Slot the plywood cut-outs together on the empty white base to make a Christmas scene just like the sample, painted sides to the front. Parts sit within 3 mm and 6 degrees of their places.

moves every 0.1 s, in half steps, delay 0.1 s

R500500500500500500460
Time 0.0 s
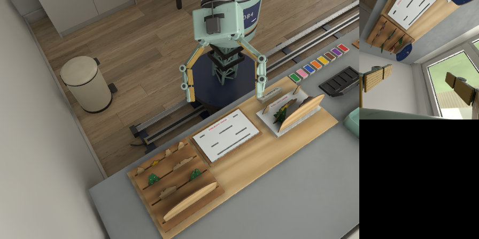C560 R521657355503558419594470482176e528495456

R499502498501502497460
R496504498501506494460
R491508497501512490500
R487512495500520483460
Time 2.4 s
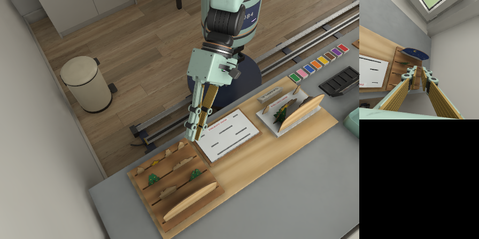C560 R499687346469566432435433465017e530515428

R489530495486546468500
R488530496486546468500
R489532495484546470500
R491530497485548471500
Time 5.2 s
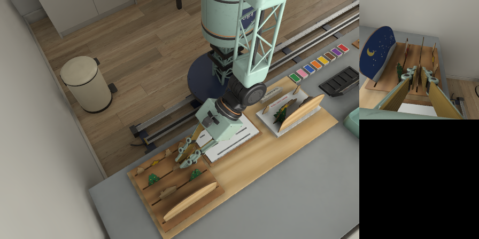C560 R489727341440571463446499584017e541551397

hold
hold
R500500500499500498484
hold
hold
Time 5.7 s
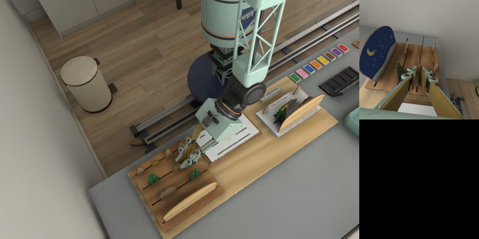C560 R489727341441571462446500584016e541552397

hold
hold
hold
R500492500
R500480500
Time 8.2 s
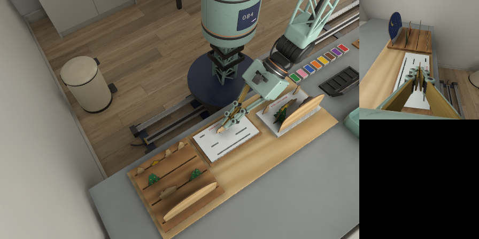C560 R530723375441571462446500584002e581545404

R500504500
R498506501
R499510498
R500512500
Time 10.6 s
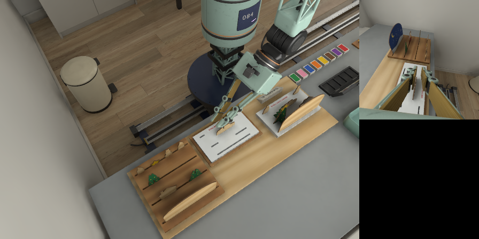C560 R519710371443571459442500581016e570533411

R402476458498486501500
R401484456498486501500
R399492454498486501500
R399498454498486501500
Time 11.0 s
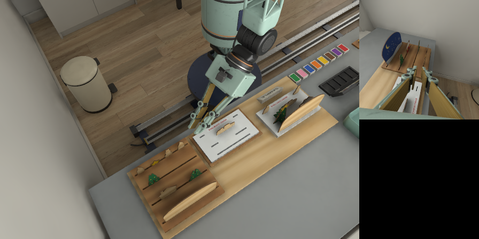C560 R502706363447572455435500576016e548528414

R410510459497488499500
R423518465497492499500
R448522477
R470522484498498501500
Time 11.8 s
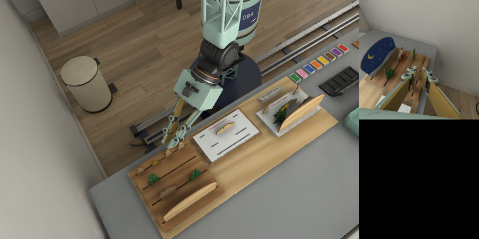C560 R479710353451572450429500570016e524533412

hold
R499514498500510500500
R495526496500520500500
R492540491500530500500
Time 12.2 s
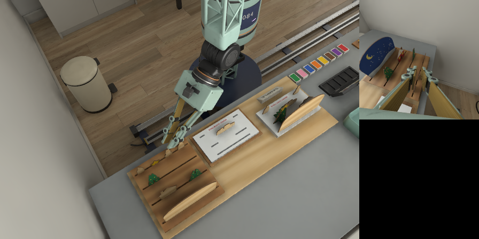C560 R479711353450571451430500572016e525534411

R488544493500532500500
R490550492501522502500
R490546492
R492532496
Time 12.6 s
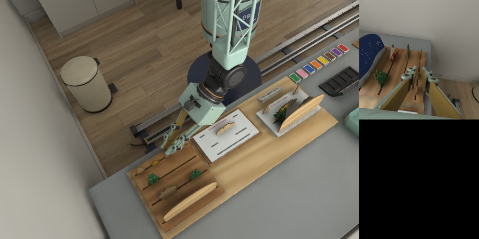C560 R476721351441571462446500584016e529543404

R496518498
hold
R500500500
hold
hold
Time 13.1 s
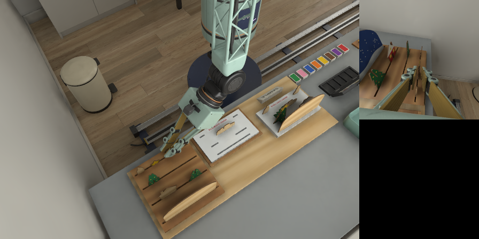C560 R476724350441571462446500584016e529548401

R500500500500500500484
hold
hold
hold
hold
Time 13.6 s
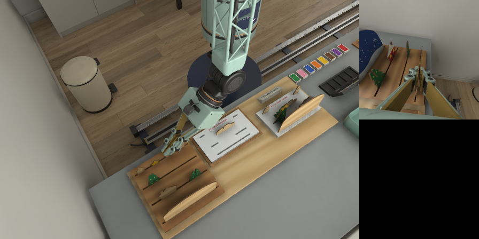C560 R476724350441571462446500584002e529548401

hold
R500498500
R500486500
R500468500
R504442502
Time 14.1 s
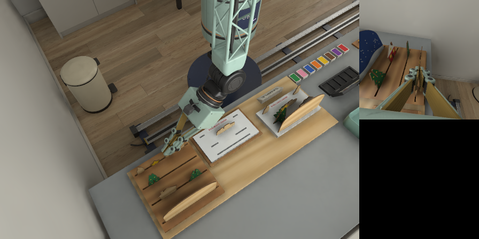C560 R476723350441571462446500584002e529547401

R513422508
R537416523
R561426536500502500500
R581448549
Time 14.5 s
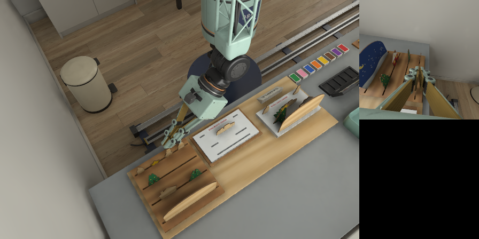C560 R479709352441571461445500584000e532534410

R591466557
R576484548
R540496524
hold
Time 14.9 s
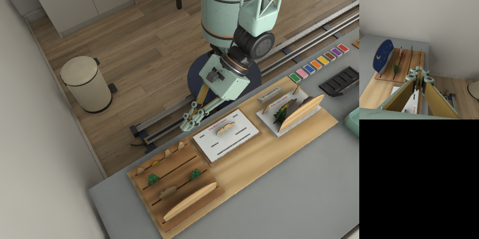C560 R496701362441571461446501584000e546525416

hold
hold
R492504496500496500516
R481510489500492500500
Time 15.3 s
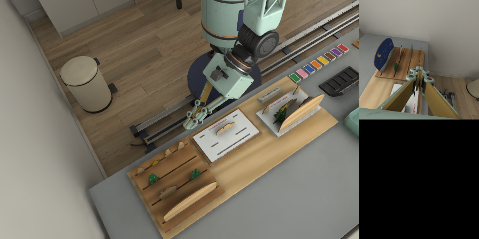C560 R497701363441571462446500584000e547525416

R461522478500486500500
R446528466500482500500
R438532462499478498500
R443530466499478498500
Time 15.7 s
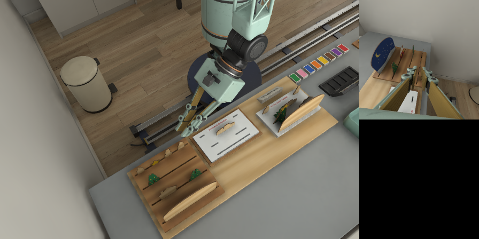C560 R491704360443571459441499580016e539528414

R454524475499482498500
R471516481499486498500
R483506490
R491504494
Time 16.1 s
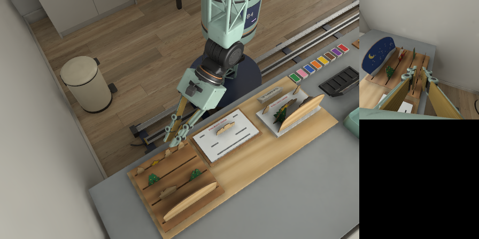C560 R480710353450571451430500572016e526533412

R496502498498498501500
hold
hold
hold
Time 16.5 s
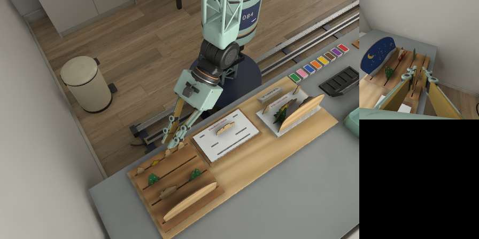C560 R479710353451571450429500570016e524533412

R499512498500510500500
R495526496500520500500
R492538491500530500500
R488544493500532500500
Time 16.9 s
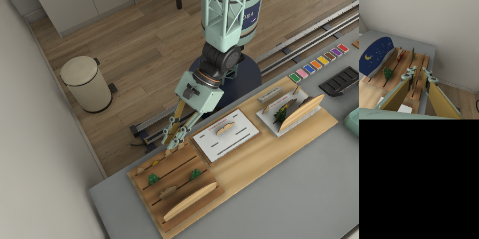C560 R478713352448571453433500574016e526536410

R492548491500522500500
R493548493501510502500
R492532496
R496518498
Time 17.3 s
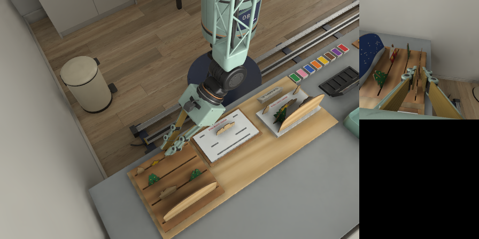C560 R476722350441571462446500584016e529545402

hold
hold
hold
R500500500
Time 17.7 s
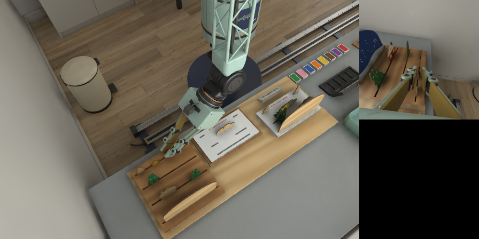C560 R476724350441571462446500584016e529548401

R500500500500500500484
R500500500
hold
hold
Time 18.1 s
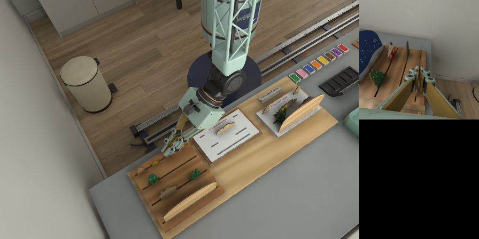C560 R476724350441571462446500584002e529548401

hold
hold
R500486500
R500468500
R501442502
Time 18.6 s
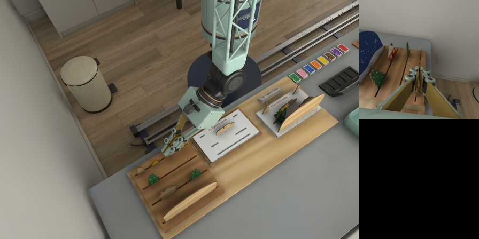C560 R476723350441571462446500584002e529547401

R508428504
R528426517
R552436530
R576456548
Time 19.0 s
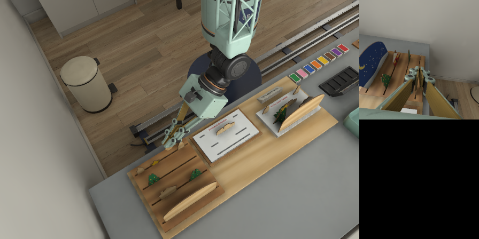C560 R479709352442571461445500584002e531535409

R591472557
R599484561
R600494563
R599502561
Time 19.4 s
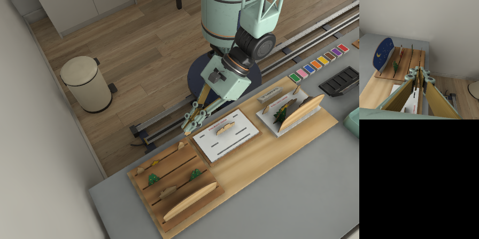C560 R498703364441571461445501584002e546527415

R600508563
R600514563
R600520563
R599528561
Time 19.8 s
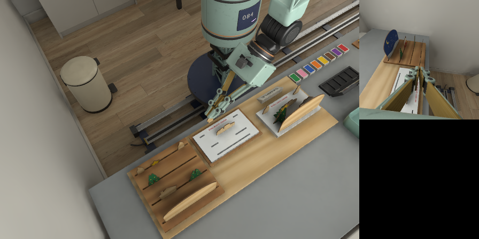C560 R515704375441570461445501584002e565526416

R595536559
R585548554
R571558544
R546556529
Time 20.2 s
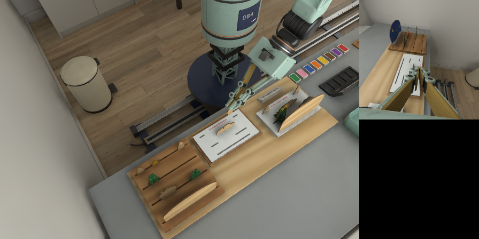C560 R536712388440570461446500584002e586533414

R523548513
R505530504
R501516502
R500504500
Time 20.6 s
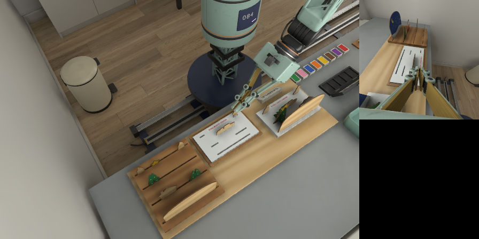C560 R541720390440571462446500584002e596543410

hold
hold
hold
R500504500
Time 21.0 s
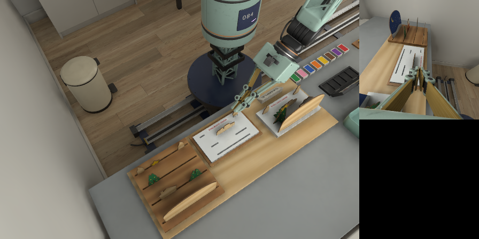C560 R541720390441571462446500584002e595543409

R500508500
R500512500
R500512500
R500514500
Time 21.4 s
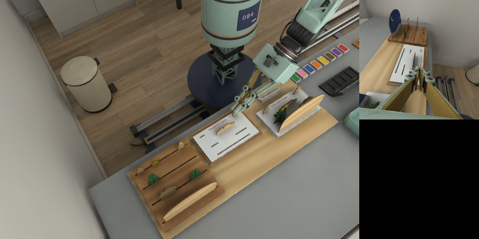C560 R541722390441571462446500584002e596544409

R500512500
R500508500
R500504500
hold
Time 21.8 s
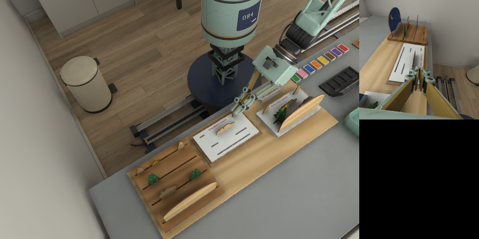C560 R541724390441571462446500584002e596547407

hold
R500500500500500500510
hold
hold
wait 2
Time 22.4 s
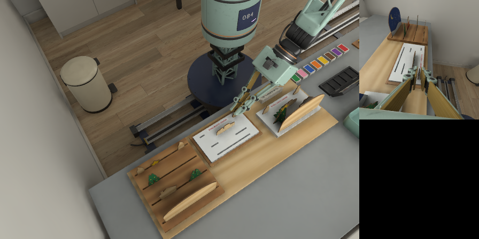C560 R541724390441571462446500584016e596547407

hold
R500498500
R500486500
R499470498
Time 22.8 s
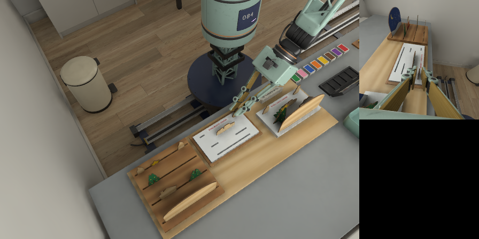C560 R541724390441571462446500584016e596547407

R488452493
R473442485
R446442466500498500500
R423450450500496500500
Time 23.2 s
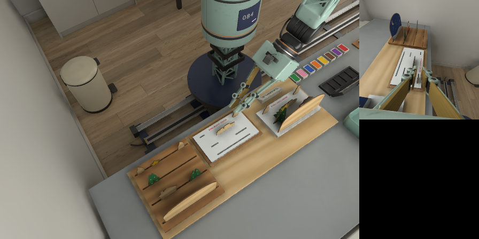C560 R538715389441571462446500584016e591538412

R405464441498494501500
R402472441498492501500
R401480439497490502500
R400484437497490502500
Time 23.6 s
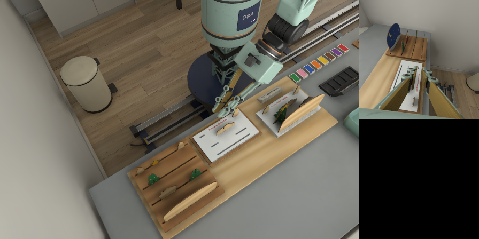C560 R521707378442571460443499582016e569529414

R400488437497490502500
R400490437497490502500
R400492437497490502500
R402496436497490502500
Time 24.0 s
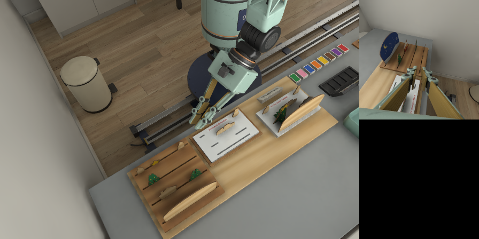C560 R500704365445571456438499578016e548527414

R400498437496490501500
R400502437496490501500
R400506437497490502500
R403510438497490502500
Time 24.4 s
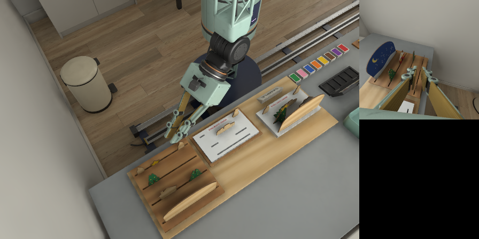C560 R480704353447570453433500574016e529528415

R408516442496492501500
R417518448496494501500
R440522461
R462522475
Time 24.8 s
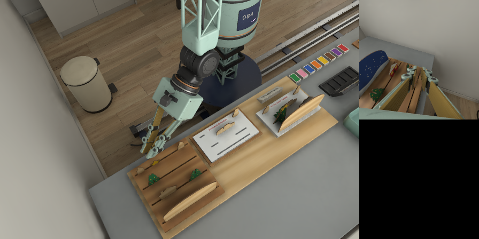C560 R460706341449570450430500571016e513534414

R484516487
R496512493
hold
R501504502
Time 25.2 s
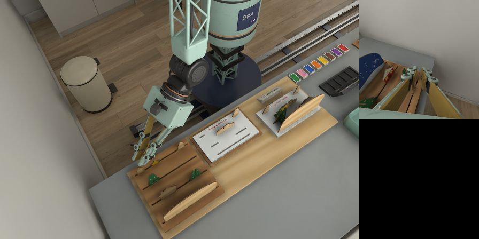C560 R455709337449569449429500570016e509538413

hold
R500500500
hold
hold
R498514497500510500500
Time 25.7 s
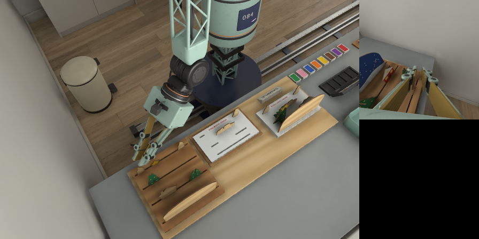C560 R455710337449569448429500570016e509538412

R494528494500520500500
R490544492500530500500
R487550492501532502500
R489554491501522502500
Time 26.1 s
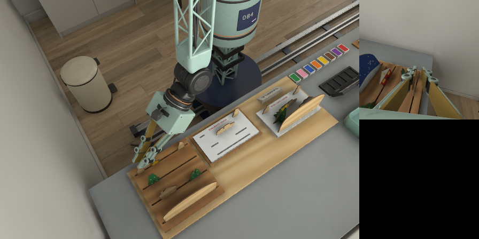C560 R454715337444569454438501578016e511543408

R491552490501510502500
R492536496
R497520495
R500506500
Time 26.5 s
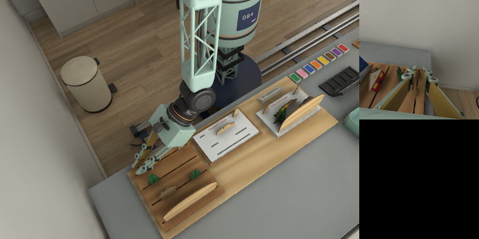C560 R452724335439569461446500584016e513553401

hold
hold
hold
R500500500500500500484
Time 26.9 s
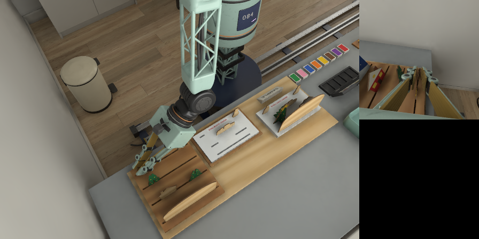C560 R452725335439569461446500584016e512554401

hold
hold
hold
hold
hold
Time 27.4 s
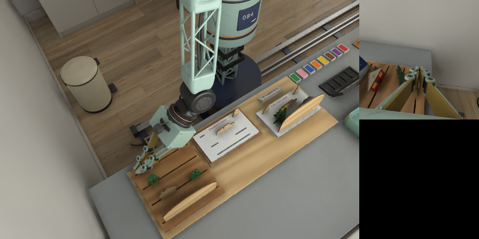C560 R451725335439569461446500584002e512554401

hold
hold
R500486500
R500470500
R505450504
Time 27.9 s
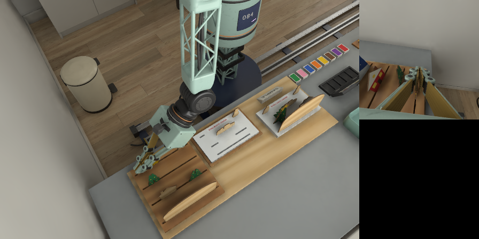C560 R451725335439569461446500584002e513554401

R516442509
R541442525
R566446540
R583454552
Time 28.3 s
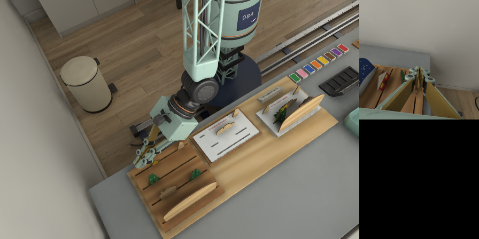C560 R455714337440569460445500584002e516543406

R594464557
R599474561
R600482563
R600492563
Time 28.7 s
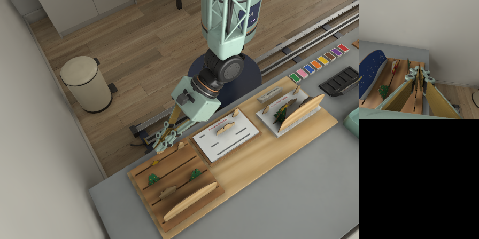C560 R474706348439568459445501584002e530533411

R600502563
R600514563
R596528561
R580554550
